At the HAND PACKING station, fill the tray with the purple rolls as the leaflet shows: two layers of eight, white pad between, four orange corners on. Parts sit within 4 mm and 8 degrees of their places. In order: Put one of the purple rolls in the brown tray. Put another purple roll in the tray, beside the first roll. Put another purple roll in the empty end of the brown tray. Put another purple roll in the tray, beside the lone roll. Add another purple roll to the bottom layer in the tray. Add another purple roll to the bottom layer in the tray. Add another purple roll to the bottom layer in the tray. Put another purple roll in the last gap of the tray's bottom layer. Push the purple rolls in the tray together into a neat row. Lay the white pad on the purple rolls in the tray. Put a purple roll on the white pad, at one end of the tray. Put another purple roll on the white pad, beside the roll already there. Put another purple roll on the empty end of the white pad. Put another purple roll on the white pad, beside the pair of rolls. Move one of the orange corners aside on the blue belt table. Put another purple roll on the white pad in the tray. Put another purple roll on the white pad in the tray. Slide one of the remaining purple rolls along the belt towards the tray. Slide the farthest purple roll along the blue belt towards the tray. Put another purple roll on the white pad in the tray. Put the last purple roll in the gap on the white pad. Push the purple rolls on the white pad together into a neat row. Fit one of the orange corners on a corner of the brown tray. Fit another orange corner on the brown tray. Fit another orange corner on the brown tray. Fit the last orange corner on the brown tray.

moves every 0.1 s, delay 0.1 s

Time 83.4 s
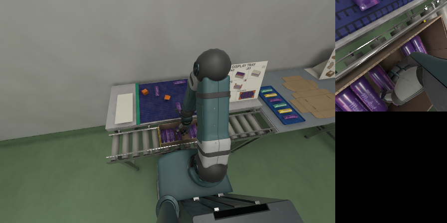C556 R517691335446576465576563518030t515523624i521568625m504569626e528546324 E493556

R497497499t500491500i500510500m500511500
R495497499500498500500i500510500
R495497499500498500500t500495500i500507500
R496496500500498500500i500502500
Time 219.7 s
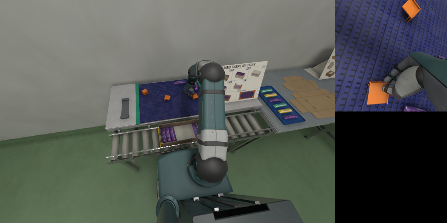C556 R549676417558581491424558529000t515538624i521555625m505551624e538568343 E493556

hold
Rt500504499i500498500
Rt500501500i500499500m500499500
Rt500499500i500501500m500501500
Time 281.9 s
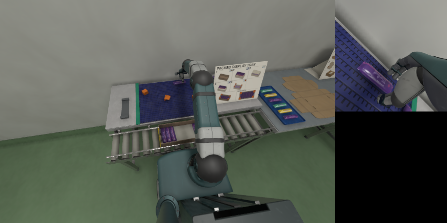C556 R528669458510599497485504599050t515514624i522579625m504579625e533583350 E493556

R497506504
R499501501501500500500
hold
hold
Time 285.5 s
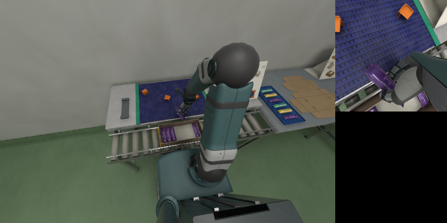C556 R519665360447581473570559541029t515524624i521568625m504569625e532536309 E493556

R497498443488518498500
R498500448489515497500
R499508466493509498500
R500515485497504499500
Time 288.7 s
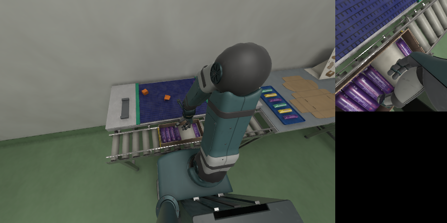C556 R517667339443579477578561516050t515514624i521579626m504579625e531532300 E493556

R526497556517486501500
R526499558518484498500
R526499557519482496500
R526499558520481493500
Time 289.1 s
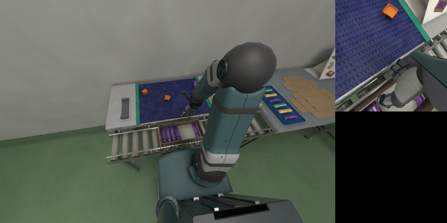C556 R528665363447584485571553547050t515514624i521579626m504579625e535533303 E493556

R527499558520481491500
R527500558519481489500
R526500557519481487500
R526500557519481485500
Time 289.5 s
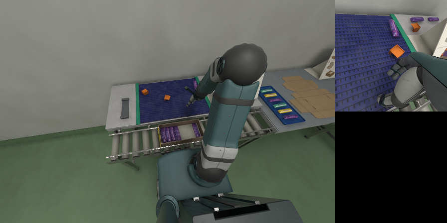C556 R540665388463593496558526577050t515514624i521579626m504579625e539538312 E493556

R526500557518482483500
R525500557518482482500
R524500556518483480500
R525501556517484478500
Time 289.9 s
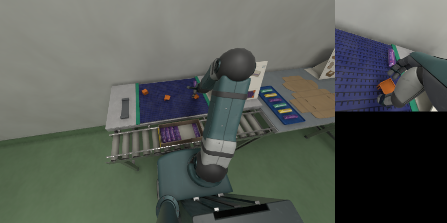C556 R551665413486598514536492593050t515514624i521579626m504579625e543545323 E493556

R525502556517485477500
R524502556517486476500
R523502554516488476500
R521503549514490477500
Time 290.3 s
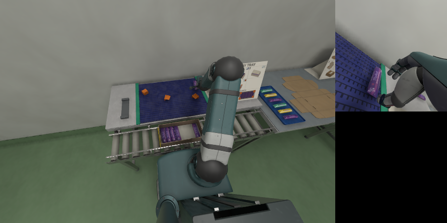C556 R563664438514592536507463593050t515514624i521579626m504579625e546558335 E493556

R515509534510494483500
R508514518506497491500
R503510507503499496500
R500504502
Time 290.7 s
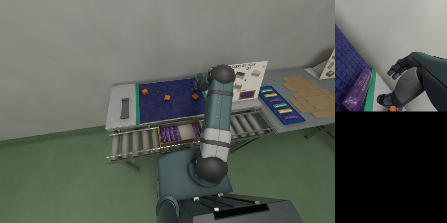C556 R569668452529583548490452587050t515514624i521579626m504579625e549570343 E493556

hold
hold
R500511501
R500520502
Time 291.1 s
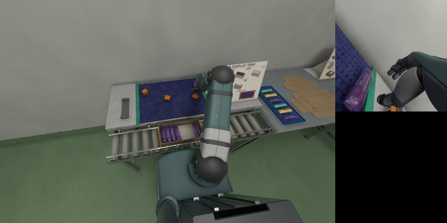C556 R569669452530582549490452587050t515514624i521579626m504579625e549572344 E493556

R494520501500499500500
R487514498500498500500
R480508497498497500500
R475504500495496501500
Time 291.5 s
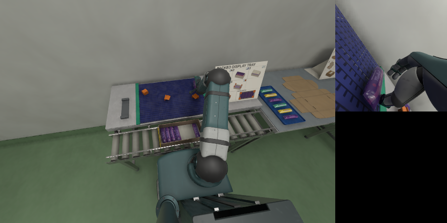C556 R566676452529582549488453587050t515514624i521579626m504579625e548577346 E493556

R473502504491496501500
R474501507488496501500
R474501510487496502500t501500500
R475502513487496502500
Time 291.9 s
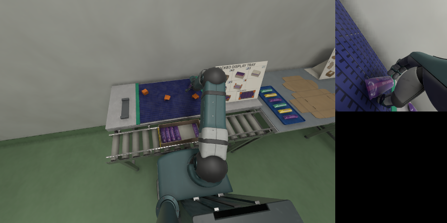C556 R554678454525589538483465592050t514514624i521579626m504579625e544576347 E493556

R477502516487496501500
R480502518488497501500
R482502519489497501500
R487502517490498501500
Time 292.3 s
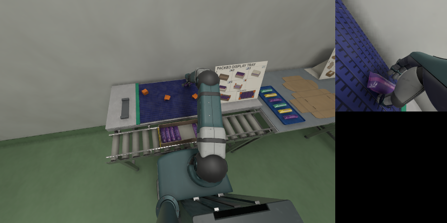C556 R545679460521595521479483596050t515514624i521579626m504579625e540581349 E493556

R498501510491500500500
R509501503493501500500
R513501500494502500500
R513501500494502501500
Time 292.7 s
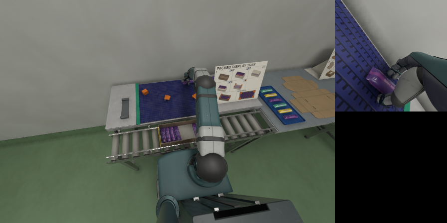C556 R546680463521597509479496598050t515514624i521579626m504579625e539590352 E493556

R508501500
hold
R500500499500500500500
hold
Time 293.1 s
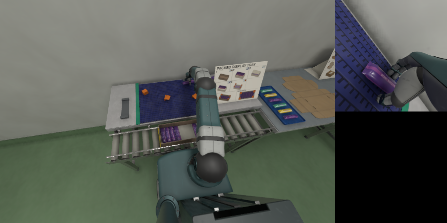C556 R548680463520598504481500598050t515514624i521579626m504579625e541593352 E493556

R500500500t500505500i500495500m500495500
R499500500501496497500
R497500499501492494500t500505500i500494500m500495500
R496500499502491493500t500504500i500494500m500495500
R496500499502492494500t500504500i500494500m500495500
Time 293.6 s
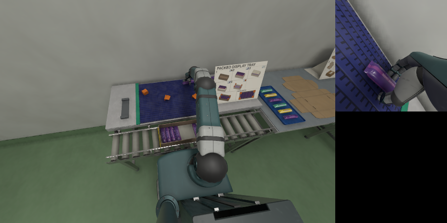C556 R548680463524597506475500597041t515518624i521574626m504575625e540592352 E493556

Rt500504500i500494500m500495500
R499500499500499499500t500504500i500494500m500495500
Rt500504500i500498500m500495500
R500500500t500501500i500498499m500499500
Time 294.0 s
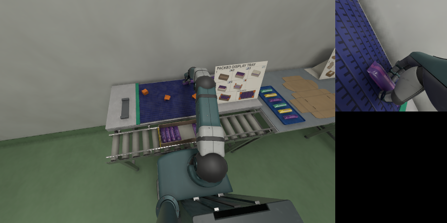C556 R547680463529595510468500595032t515522625i521568626m504569625e539590352 E493556

Rt500507498i500494498m500499499
Rt501513497i499490497m500497498
Rt501517496i499489497m500495498
R500497500i499489497
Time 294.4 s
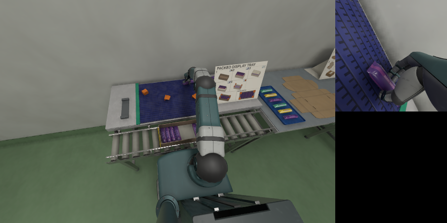C556 R547680463529595510468500595030t515523624i521567625m504568625e539590352 E493556

R500486500
R500473498
R499464489498503503500
R497463477495507506500
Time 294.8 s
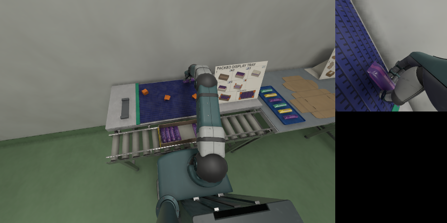C556 R547672462529595510468500595029t515523624i521567625m504568625e539586351 E493556

R495474460491513510500
R493488446488518513500
R493495439487520514500
R492496438487521513500
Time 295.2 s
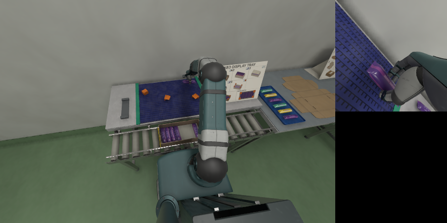C556 R543663442513599492488509599029t515523624i521567625m504568625e539568343 E493556

R492497438486522512500
R492498438486523511500
R492498437486524510500
R492497437486523509500
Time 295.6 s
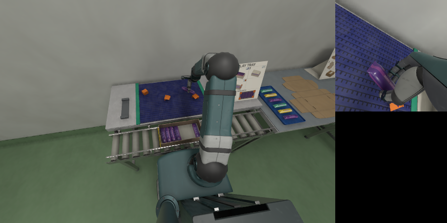C556 R539662414489596474518528594029t515523624i521567625m504568625e538552331 E493556

R492497437486523508500
R492498437485524506500
R492498436485524505500
R492498436486524504500
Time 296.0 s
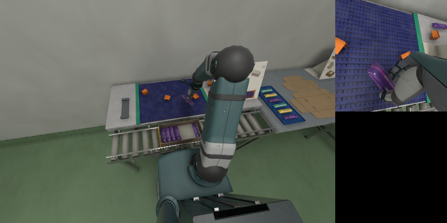C556 R534660387468587463544548576029t515523624i521567625m504568625e538542319 E493556

R491498436486523503500
R491497436485523501500
R491497436485523500500
R491499437486521499500
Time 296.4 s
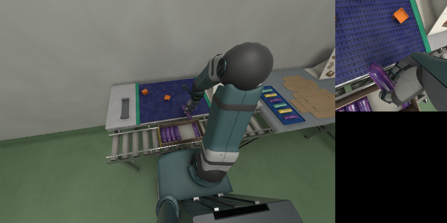C556 R530659359451578461564562545029t515523624i521567625m504568625e536534306 E493556

R492508444487518498500
R493517456489514498500
R496523476493508498500
R499524492
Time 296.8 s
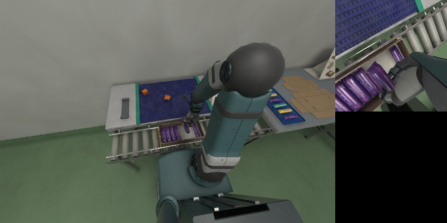C556 R526664337444574462574565518029t515523624i521567625m504568625e535531299 E493556

R500515499
hold
hold
hold
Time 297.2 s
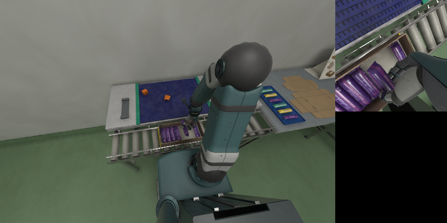C556 R526669336444573462574565516029t515523624i521567625m504568625e535534305 E493556

R500509500502501500500
R500520499504502500500
R500527499
R500530500501501500500
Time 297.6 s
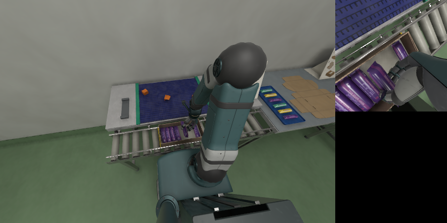C556 R526675336444575465575564517029t515523624i521567625m504568625e535535308 E493556

R499526501
R499517500
R499508500
R500503500
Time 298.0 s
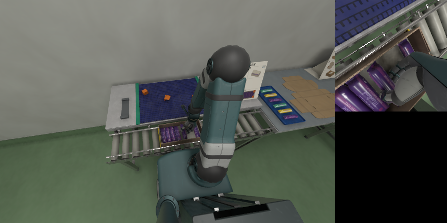C556 R526684336443575465575564517029t515523624i521567625m504568625e535542318 E493556

hold
hold
R499499499t501512497i500492498m500497499
R499498499t500504500i500497500m500499500
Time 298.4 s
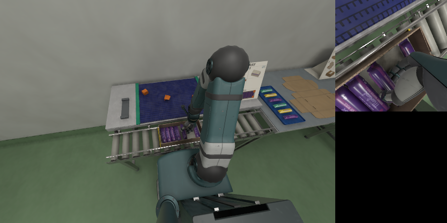C556 R526685336443575466575564517029t515523624i521567625m504568625e535542319 E493556

R499498500t500499500i500501500m500501500
R499498500500499500500t500497500i500503500m500503500
R497497500500498500500t500495500i500505500m500505500
R495497499500498500500t500487500i500516500m500514500
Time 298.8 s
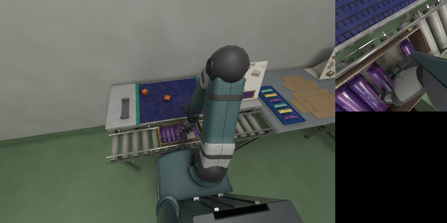C556 R525684336444575465575564518034t515521624i521569626m504570625e535542319 E493556

R495497499500498500500t500491500i500514500m500512500
R497495500i500509500
R500487500
R502477500
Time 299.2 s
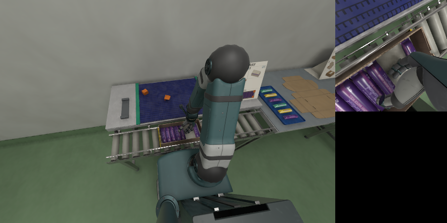C556 R523682336445575464574564519056t515511624i521583626m504582625e533540317 E493556

R504467500500501500500
R505463501500502500500
R508468501500503500500
R510478501499504500500
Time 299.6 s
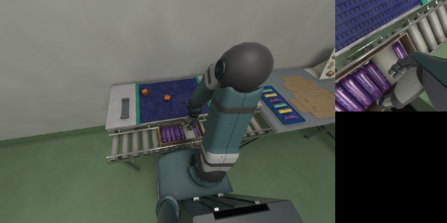C556 R525668336444575466575564518057t515511624i521583626m504583625e534533304 E493556

R507489501
hold
R500500501500500500500
hold
